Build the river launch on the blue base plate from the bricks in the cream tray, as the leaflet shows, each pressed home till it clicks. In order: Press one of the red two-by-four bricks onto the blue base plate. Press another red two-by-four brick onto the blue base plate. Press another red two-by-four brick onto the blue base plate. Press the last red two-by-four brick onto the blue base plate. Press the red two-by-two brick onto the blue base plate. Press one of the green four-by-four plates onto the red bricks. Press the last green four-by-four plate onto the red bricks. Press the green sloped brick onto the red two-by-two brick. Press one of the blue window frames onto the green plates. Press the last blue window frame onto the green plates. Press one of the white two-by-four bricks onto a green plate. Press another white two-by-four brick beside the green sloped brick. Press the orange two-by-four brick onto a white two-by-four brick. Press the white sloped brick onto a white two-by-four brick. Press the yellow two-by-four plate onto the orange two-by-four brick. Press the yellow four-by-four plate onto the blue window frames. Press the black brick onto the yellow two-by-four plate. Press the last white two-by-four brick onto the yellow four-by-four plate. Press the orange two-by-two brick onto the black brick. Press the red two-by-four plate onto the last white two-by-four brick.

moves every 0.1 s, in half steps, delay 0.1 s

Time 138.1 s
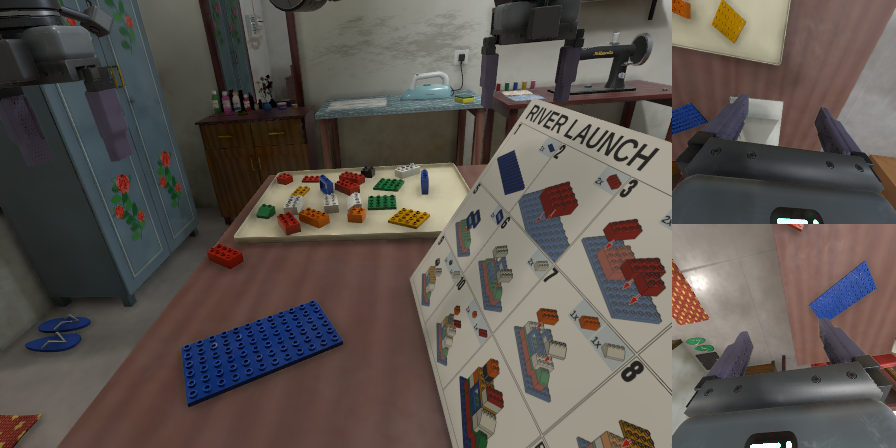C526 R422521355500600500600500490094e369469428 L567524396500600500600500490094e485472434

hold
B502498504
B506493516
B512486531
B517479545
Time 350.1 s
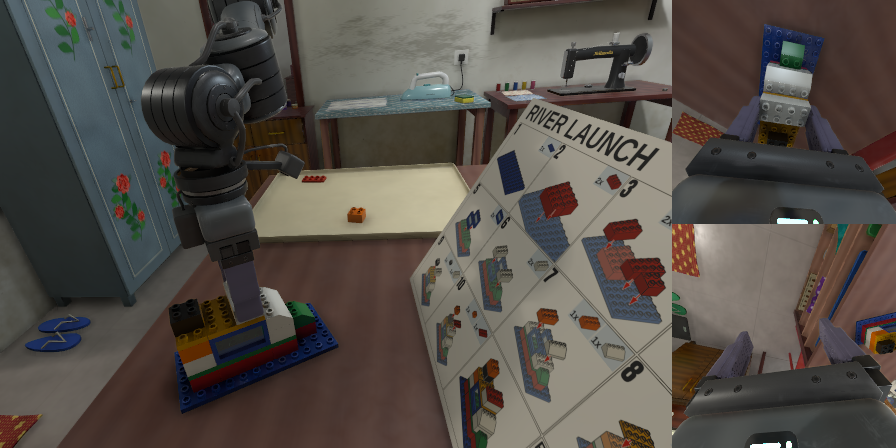C526 R378534346500600500593500536094e320482415 L466562339500600500544500410062e462483423

hold
L500500500500500500500
hold
hold
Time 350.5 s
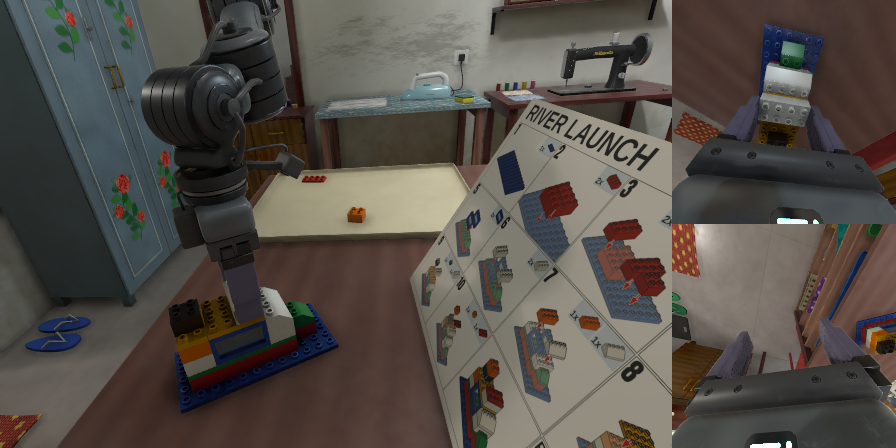C526 R378534347500600500593500536094e320482416 L466562339500600500544500410071e462483423

hold
L500490500
L500478502
L501460506500498500500
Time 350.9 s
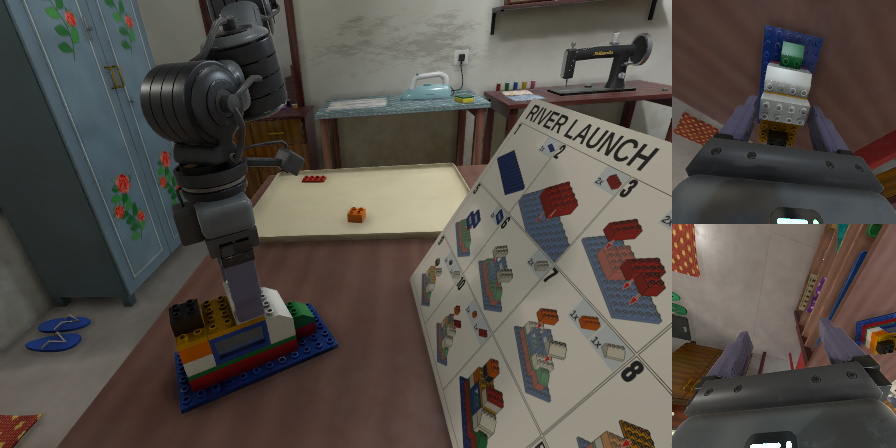C526 R378534347500600500593500536094e320482416 L466561339500600500544500410071e461483423

L506446515500496500500
L516450536500490500500
L524464562500484500472
L532488583502480500500
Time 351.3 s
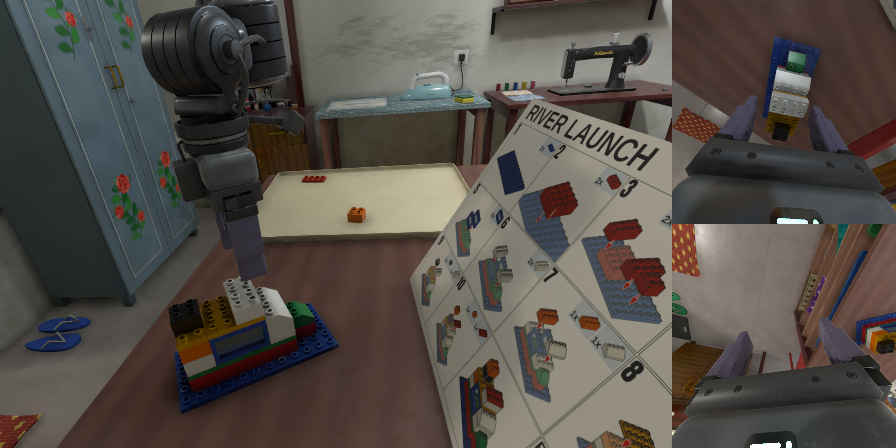C526 R378534346500600500593500536094e320482416 L468550345500600499549500413071e455485428

L537508591502478500500
L539520592500476500500
L539526592500476500500
L538528594500476500500
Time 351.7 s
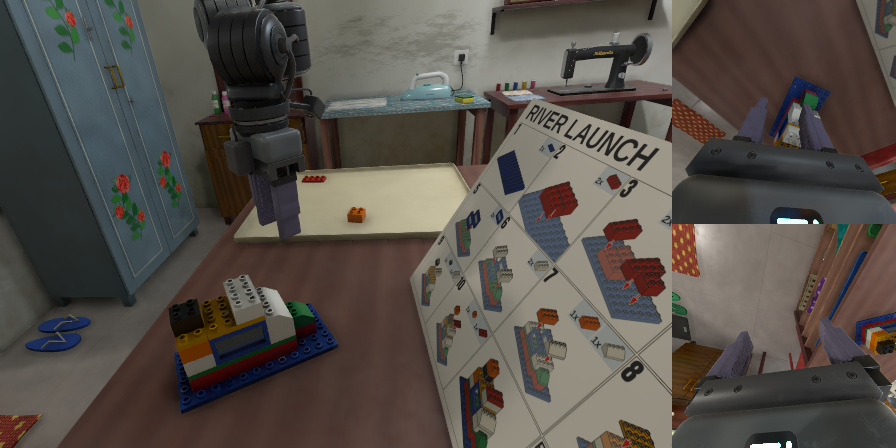C526 R378534347500600500593500536094e320482416 L476552364500600500563500423043e448485443

L538528594500476500500
L537528591500476500500
L537528589500476498500
L537528591502476498500
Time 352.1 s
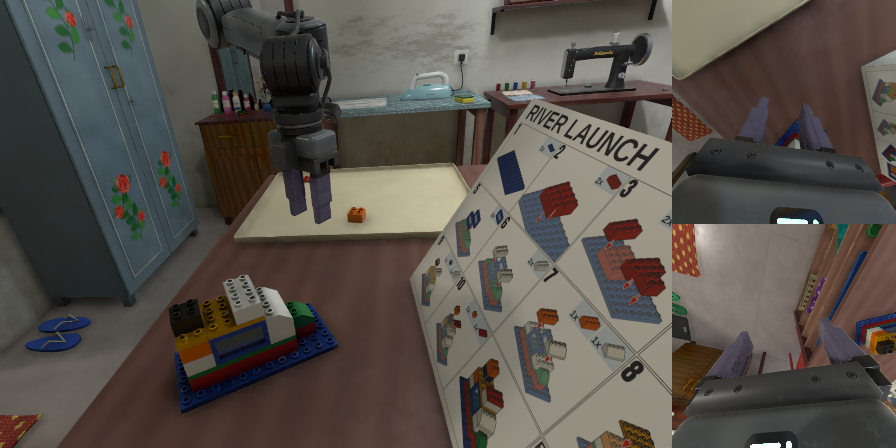C526 R378534347500600500593500536094e320482416 L485558385500600499577500436043e446483458

L536526593502476500500
L537528591500476500500e477486535
L537528591500476500500e480486532
L537528591500478500500
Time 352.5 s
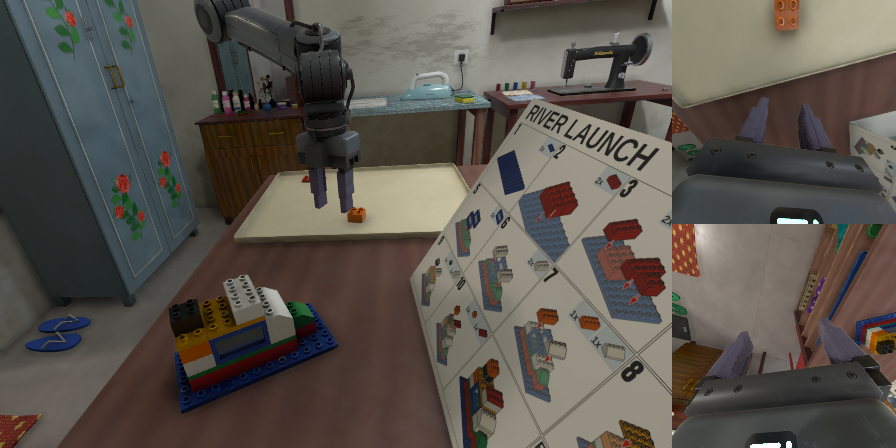C526 R378534347500600500593500536094e320482416 L493565405500600500587500451043e442480468

L537528587500478500500
L532528577500480500500
L524526564500484500500
L517522540500490498500
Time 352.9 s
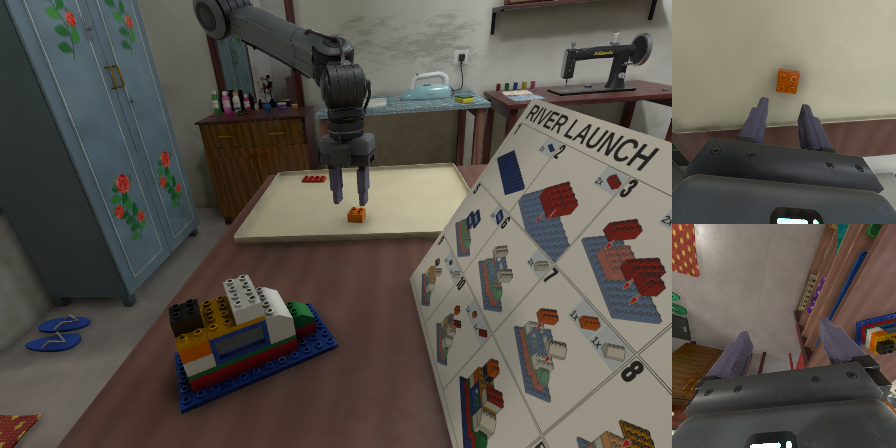C526 R378534347500600500593500536094e320481416 L500571423499600500594501465043e441478472

L509516521500494498500
L503510508
L500506502
hold
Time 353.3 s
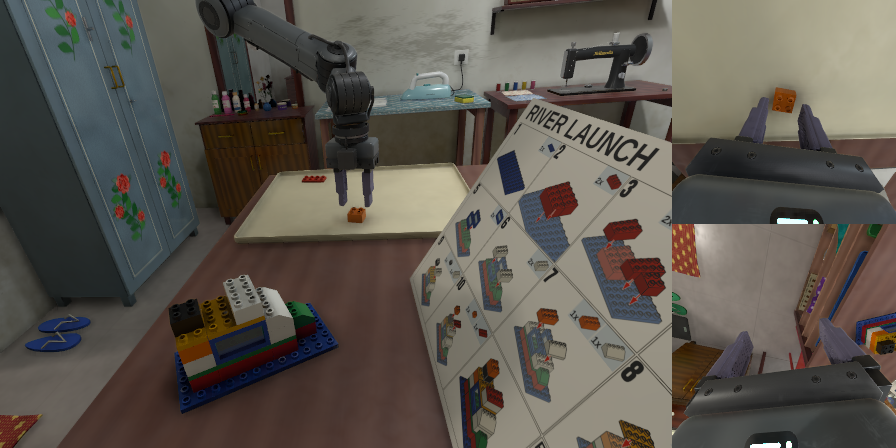C526 R378534347500600500593500536094e320481416 L502574428500600500595500469043e442477475

hold
L500500500
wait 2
L500512500
L502522502
L502526502
